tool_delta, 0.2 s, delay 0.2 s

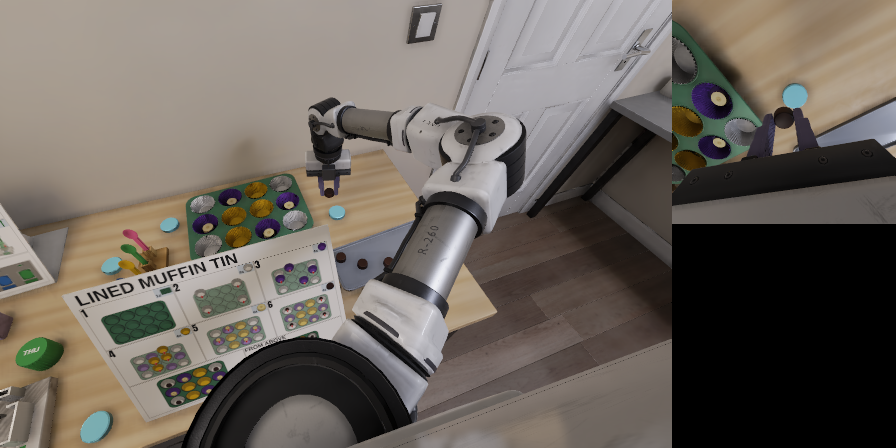R -19 567 561, 1 100 0, 100 -1 5, 27. Base. Head -16 52. Camera 669, 0 79 61, 100 0 0

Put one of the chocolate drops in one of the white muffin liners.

R559415506501501498498 B500500500
